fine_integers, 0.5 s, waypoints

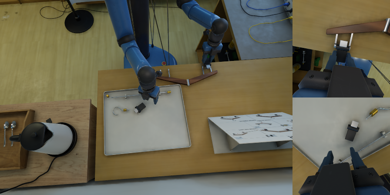R 483 -288 77, 17 -2 -99, -84 -53 -13, 56. L 455 143 41, 22 -11 -97, -47 -88 0, 31. Base. Camera 699 -437 897, -27 16 -95, 54 84 -2
48257,-28824,7739,-26795,14951,-2394,5556,45476,14297,4050,29700,-7359,3781,3076,0,0,0

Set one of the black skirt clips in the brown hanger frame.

47746,-34214,6896,-22947,20589,-1785,5556,45484,14297,4026,29718,-7369,3795,0,9,7,1
